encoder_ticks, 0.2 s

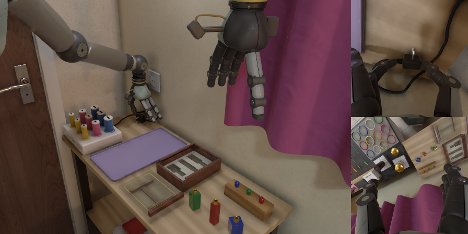R joints 120 22 -118 101 -69 24 76, 530 -109 452, 0 0 -100, 0 100 0, 126, tips 0 -75 145, 23 74 147, 0 74 147, -23 74 147. L joints 25 28 36 35 -17 -71 -79, 457 640 41, -1 0 -100, -63 77 1, 51, tips 0 35 145, 23 -98 133, 0 -34 147, -23 -95 135. Torso joints 925. Base. Camera 283 -573 673, 24 85 -47, 96 -27 0
3419,2300,703,3198,1261,2326,2918,126,0,-75,145,23,74,147,0,74,147,-23,74,147,2331,2371,2459,2442,1856,1241,1148,51,0,35,145,23,-98,133,0,-34,147,-23,-95,135,925,0,0,2048

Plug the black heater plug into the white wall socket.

3419,2300,703,3198,1261,2326,2918,126,0,-75,145,23,74,147,0,74,147,-23,74,147,2333,2375,2458,2435,1850,1243,1140,39,0,28,145,23,-103,129,0,-27,147,-23,-102,129,925,0,0,2048
